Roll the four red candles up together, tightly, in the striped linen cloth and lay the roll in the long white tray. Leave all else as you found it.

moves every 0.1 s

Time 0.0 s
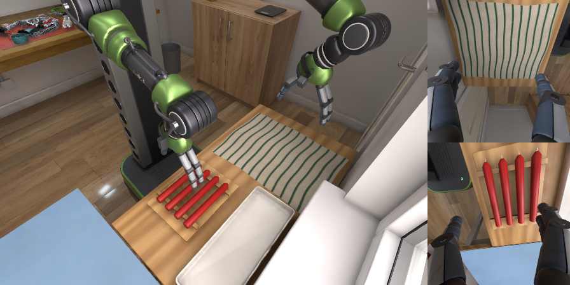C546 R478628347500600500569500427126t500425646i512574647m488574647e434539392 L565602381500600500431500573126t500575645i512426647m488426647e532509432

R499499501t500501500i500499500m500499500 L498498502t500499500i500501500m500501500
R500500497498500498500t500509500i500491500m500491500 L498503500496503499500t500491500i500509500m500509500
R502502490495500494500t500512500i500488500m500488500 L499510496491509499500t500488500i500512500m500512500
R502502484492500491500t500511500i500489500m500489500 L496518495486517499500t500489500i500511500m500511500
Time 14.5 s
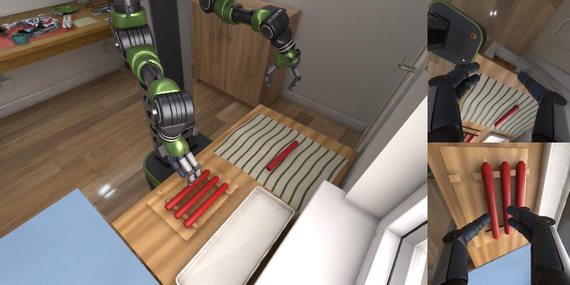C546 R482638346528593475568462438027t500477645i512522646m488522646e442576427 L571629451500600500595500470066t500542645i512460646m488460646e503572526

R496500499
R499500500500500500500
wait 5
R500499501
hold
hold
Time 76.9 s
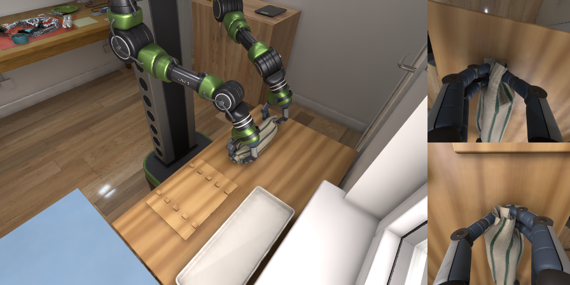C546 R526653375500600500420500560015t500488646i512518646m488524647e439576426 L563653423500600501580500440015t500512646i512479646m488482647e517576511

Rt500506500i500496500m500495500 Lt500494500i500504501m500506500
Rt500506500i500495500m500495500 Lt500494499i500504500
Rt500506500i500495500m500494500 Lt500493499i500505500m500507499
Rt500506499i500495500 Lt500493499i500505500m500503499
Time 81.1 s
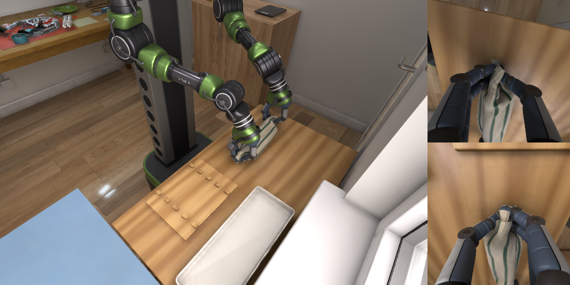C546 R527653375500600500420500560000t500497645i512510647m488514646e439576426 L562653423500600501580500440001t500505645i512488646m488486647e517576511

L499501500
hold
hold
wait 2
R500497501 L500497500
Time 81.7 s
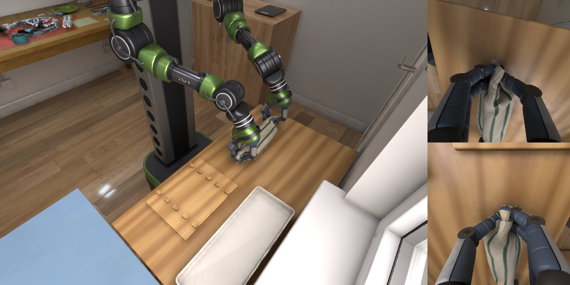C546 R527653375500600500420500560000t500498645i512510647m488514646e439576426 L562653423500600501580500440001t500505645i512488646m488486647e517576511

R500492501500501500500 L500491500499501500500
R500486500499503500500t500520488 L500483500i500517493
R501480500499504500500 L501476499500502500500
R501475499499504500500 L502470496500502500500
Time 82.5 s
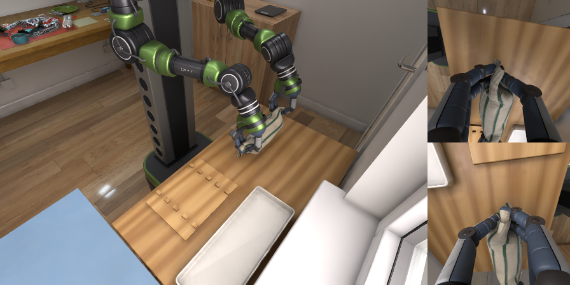C546 R529637371500600499428500569000t500498645i512510647m488513646e440576426 L566636416500600500577500436000t500505645i512488646m488487647e518576508

R512478472498514501500 L519484466500505500500
R513484470498515501500 L520489464500505500500
R512489470499514501500 L520492465500504500500
R511492473499511500500 L518493468499503500500
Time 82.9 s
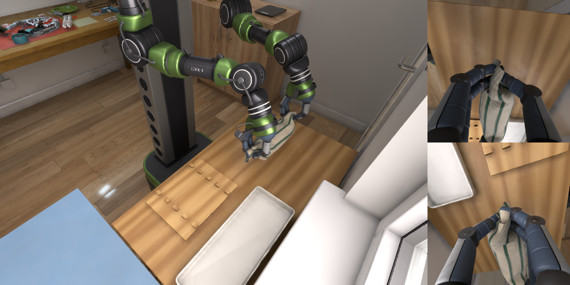C546 R533632361498600498440500580000t500498645i512510647m488513646e448576421 L572632403500600501573501432000t500505645i512488646m488487647e524576496

R509494477499509500500 L515495473499503500500
R507495482499507500500 L511495479
R505496487499506500500 L508496485
R503497493 L505497492500501500500
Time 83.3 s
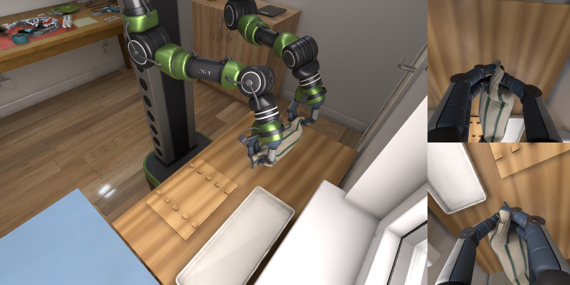C546 R536631354498600498447501585000t500498645i512510647m488513646e454575417 L576631396500600500572501430000t500505645i512488646m488487647e527575487

hold
L500499500
hold
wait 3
B500499500
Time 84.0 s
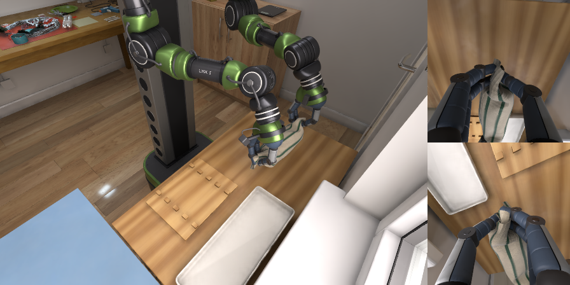C546 R536631354498600497448501585000t500498645i512510647m488513646e454575417 L577631395500600501571501430000t500505645i512488646m488487647e528574486

hold
R499499500 B500498500
B500498500
B500497500
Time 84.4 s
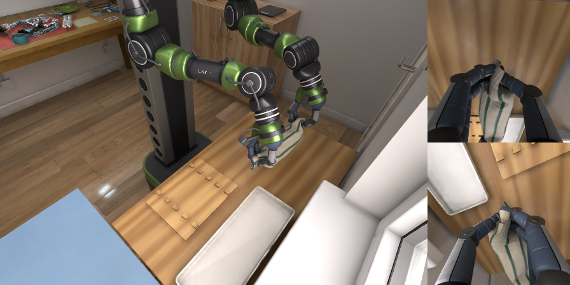C546 R535631353498600497448501585000t500498645i512510647m488513646e454575416 L576631395500600501571501430000t500505645i512488646m488487647e527574486

B500497500
B500497500
B500497500
B500496500
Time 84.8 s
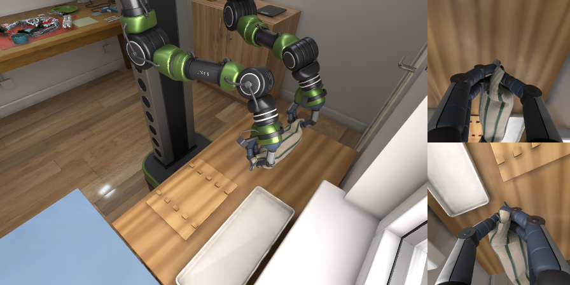C546 R534631352498600497448501585000t500498645i512510647m488513646e453575415 L575631394500600501571501430000t500505645i512488646m488487647e527574485

B500495500
B500495500
B500495500
B500495500
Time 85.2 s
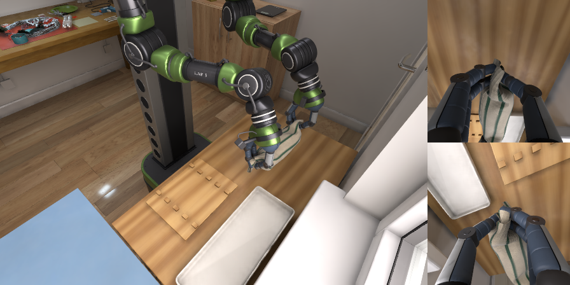C546 R533631351498600497448501585000t500498645i512510647m488513646e452575414 L574631392500600501571501430000t500505645i512488646m488487647e525574483

B500495500
B500495500
B500495500
B500495500
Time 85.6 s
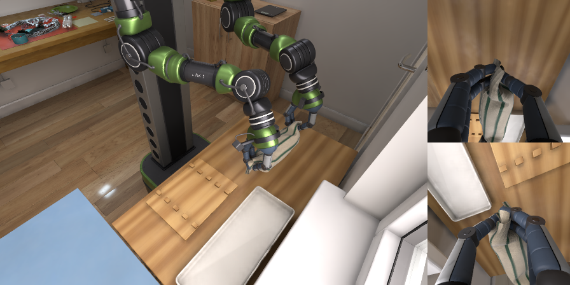C546 R531631349498600497448501585000t500498645i512510647m488513646e450575412 L572631391500600501571501430000t500505645i512488646m488487647e524574482

B500495500
B500494500
B500494500
B500495500
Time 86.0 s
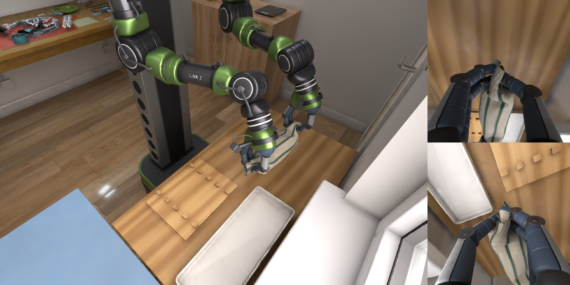C546 R530631348498600497448501585000t500498645i512510647m488513646e448575411 L570631389500600501571501430000t500505645i512488646m488487647e522574480

B500495500
B500495500
B500495500
B500495500
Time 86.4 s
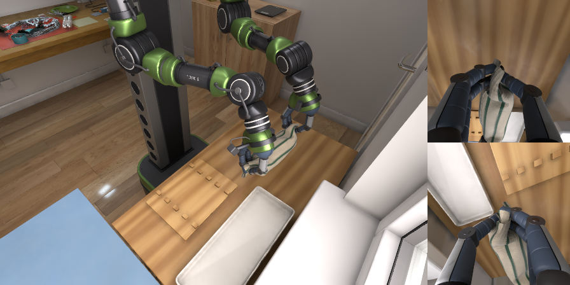C546 R528631346498600497448501585000t500498645i512510647m488513646e447575409 L569631388500600501571501430000t500505645i512488646m488487647e520574478

B500495500
B500496500
B500497500
B500497500
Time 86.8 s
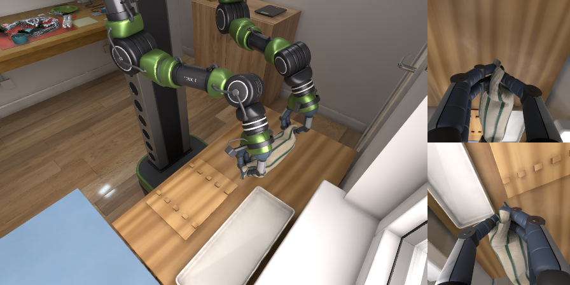C546 R527631345498600497448501585000t500498645i512510647m488513646e446575408 L568631386500600501571501430000t500505645i512488646m488487647e519574477

B500497500
B500497500
B500497500
hold
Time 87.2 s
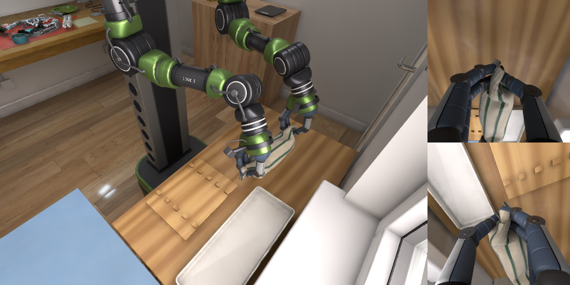C546 R526631344498600497448501585000t500498645i512510647m488513646e445575407 L567631385500600501571501430000t500505645i512488646m488487647e518574476

B500498500
hold
hold
hold
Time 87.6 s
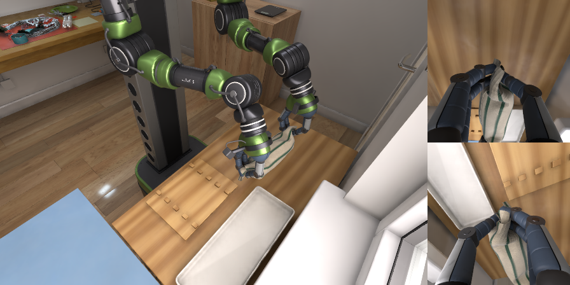C546 R526631343498600497448501585000t500498645i512510647m488513646e444575406 L566631385500600501571501430000t500505645i512488646m488487647e518574476

hold
B500499500
hold
B500498500
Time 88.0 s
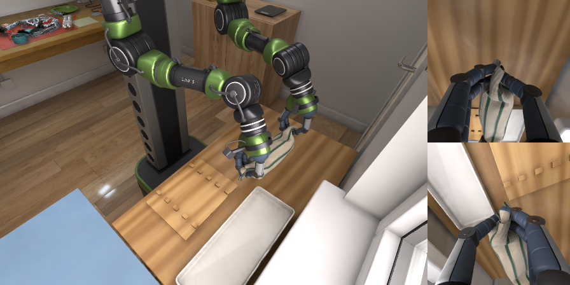C546 R525631343498600497448501585000t500498645i512510647m488513646e444575406 L566631385500600501571501430000t500505645i512488646m488487647e518574476

hold
B500498500
B500497500
B500497500
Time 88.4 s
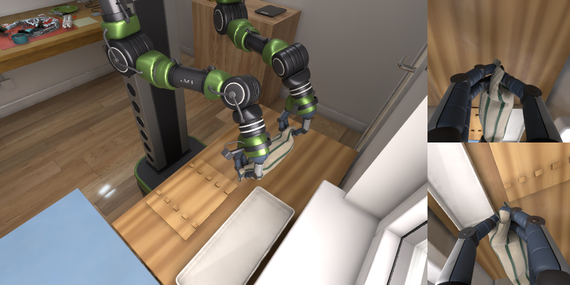C546 R525631343498600497448501585000t500498645i512510647m488513646e443575406 L566631384500600501571501430000t500505645i512488646m488487647e517574475

B500497500
B500496500
B500496500
B500496500
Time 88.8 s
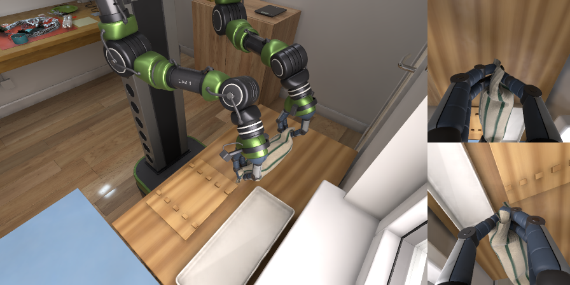C546 R524631341498600497448501585000t500498645i512510647m488513646e442575404 L564631383500600501571501430000t500505645i512488646m488487647e516574474

B500495500
B500495500
B500495500
B500495500
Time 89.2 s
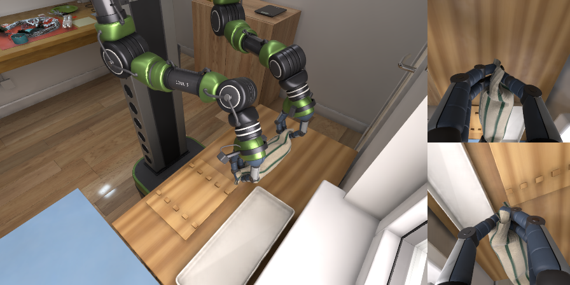C546 R522631340498600497448501585000t500498645i512510647m488513646e441575403 L563631381500600501571501430000t500505645i512488646m488487647e514574472

B500495500
B500495500
B500495500
B500494500
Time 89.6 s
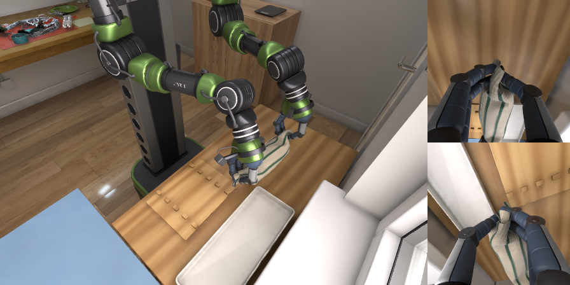C546 R520631338498600497448501585000t500498645i512510647m488513646e439575401 L561631380500600501571501430000t500505645i512488646m488487647e513574471

B500494500
B500495500
B500495500
B500495500
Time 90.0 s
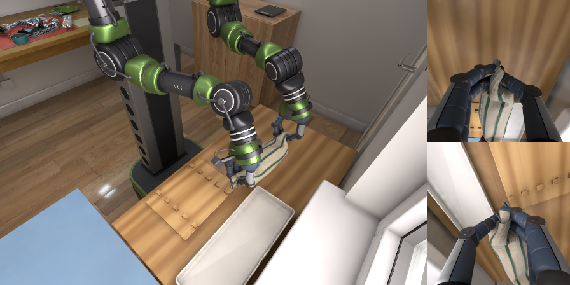C546 R519631336498600497448501585000t500498645i512510647m488513646e438575400 L560631378500600501571501430000t500505645i512488646m488487647e511574469

B500495500
B500495500
B500495500
B500495500
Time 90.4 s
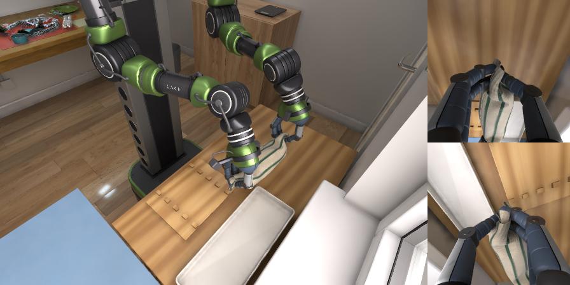C546 R517631335498600497448501585000t500498645i512510647m488513646e436575398 L558631377500600501571501430000t500505645i512488646m488487647e510574467

B500496500
B500496500
B500496500
B500497500
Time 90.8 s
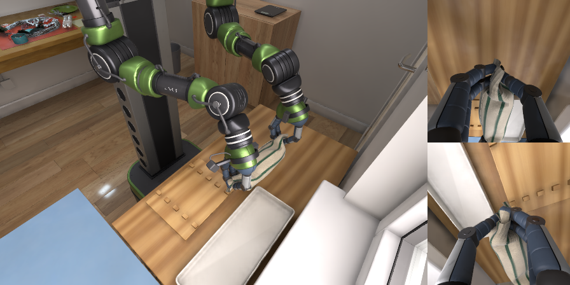C546 R516631334498600497448501585000t500498645i512510647m488513646e435575397 L557631375500600501571501430000t500505645i512488646m488487647e508574466

B500497500
hold
B500498500
B500498500
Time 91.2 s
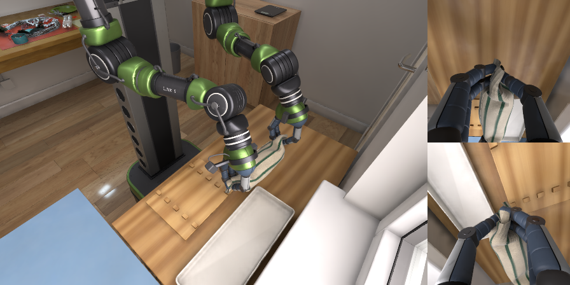C546 R515631333498600497448501585000t500498645i512510647m488513646e434575396 L556631375500600501571501430000t500505645i512488646m488487647e508574465

hold
hold
hold
hold
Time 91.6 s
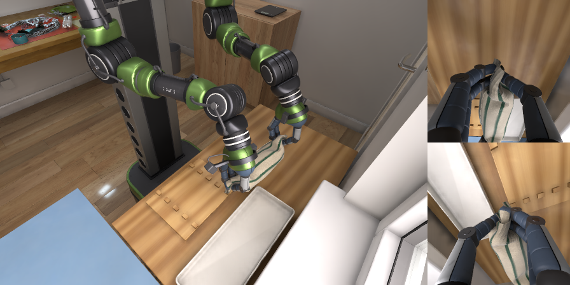C546 R515631333498600497448501585000t500498645i512510647m488513646e434575396 L556631374500600501571501430000t500505645i512488646m488487647e507574465

B500499500
hold
B500498500
hold
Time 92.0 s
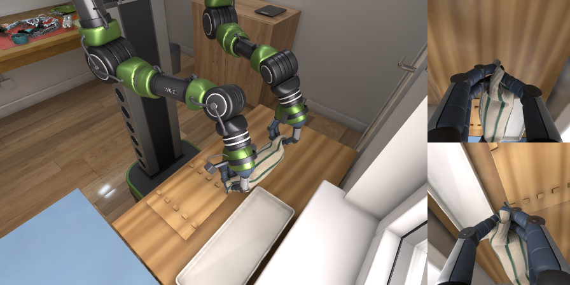C546 R515631332498600497448501585000t500498645i512510647m488513646e434575396 L556631374500600501571501430000t500505645i512488646m488487647e507574465

B500498500
B500498500
B500497500
B500496500
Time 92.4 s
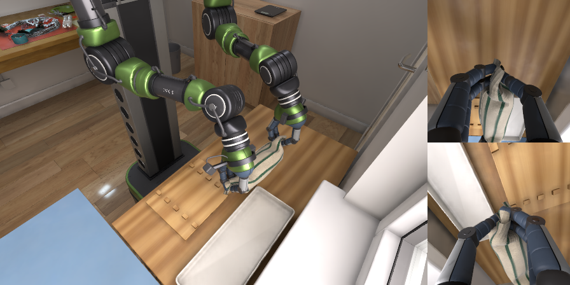C546 R514631332498600497448501585000t500498645i512510647m488513646e433575395 L555631373500600501571501430000t500505645i512488646m488487647e506574464

B500496500
B500496500
B500496500
B500496500
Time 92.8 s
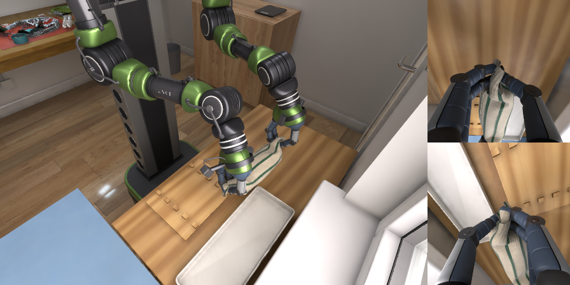C546 R513631330498600497448501585000t500498645i512510647m488513646e432575394 L554631372500600501571501430000t500505645i512488646m488487647e505574463

B500496500
B500495500
B500494500
B500495500
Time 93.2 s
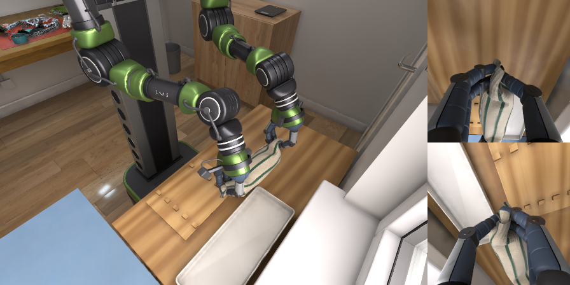C546 R511631329498600497448501585000t500498645i512510647m488513646e430575392 L552631371500600501571501430000t500505645i512488646m488487647e504574461

B500495500
B500495500
B500494501
B500494500
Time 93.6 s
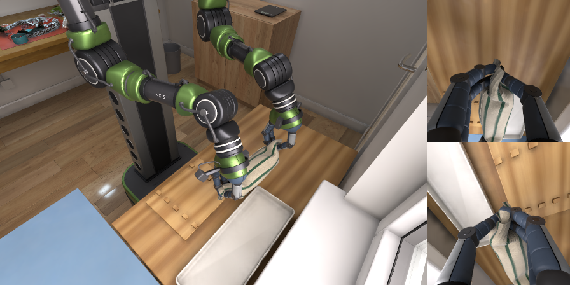C546 R510631327498600497448501585000t500498645i512510647m488513646e429575390 L551631369500600501571501430000t500505645i512488646m488487647e502574460

B500495500
B500495500
B500495500
B500495500
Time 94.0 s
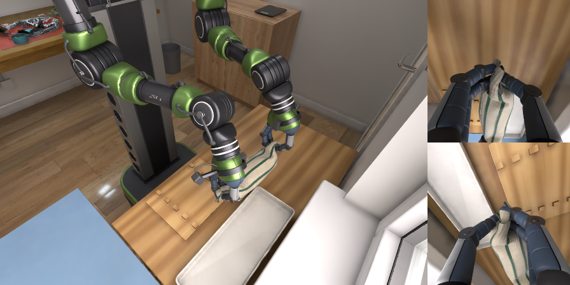C546 R508631326498600497448501585000t500498645i512510647m488513646e427575389 L549631367500600501571501430000t500505645i512488646m488487647e500574458

B500495500
B500495500
B500495500
B500496500
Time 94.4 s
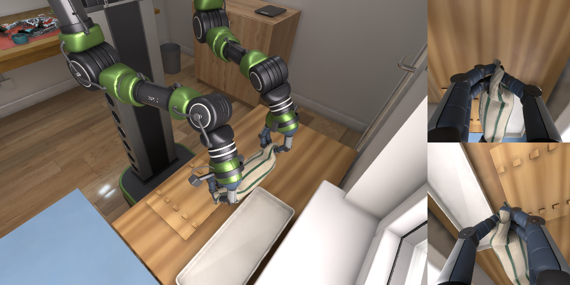C546 R507631324498600497448501585000t500498645i512510647m488513646e426575387 L548631366500600501571501430000t500505645i512488646m488487647e499574457

B500496500
B500496500
B500496500
B500497500
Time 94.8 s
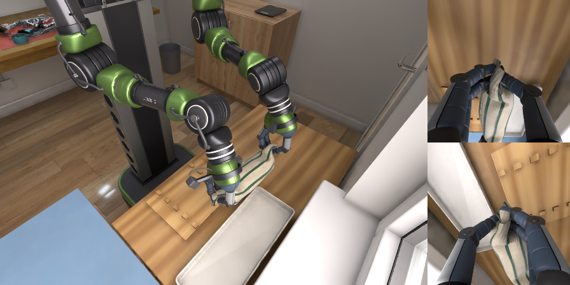C546 R506631323498600497448501585000t500498645i512510647m488513646e424575386 L546631365500600501571501430000t500505645i512488646m488487647e498574455

B500498500
B500498500
B500498500
hold
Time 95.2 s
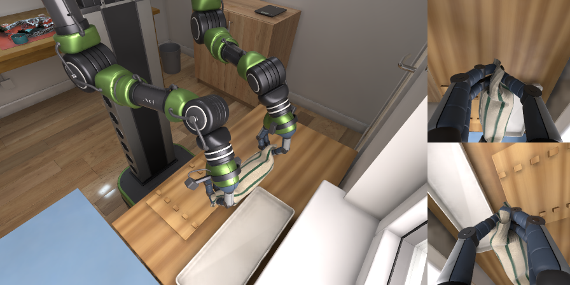C546 R505631322498600497448501585000t500498645i512510647m488513646e424575385 L546631364500600501571501430000t500505645i512488646m488487647e497574455

B500499500
hold
hold
B500499500
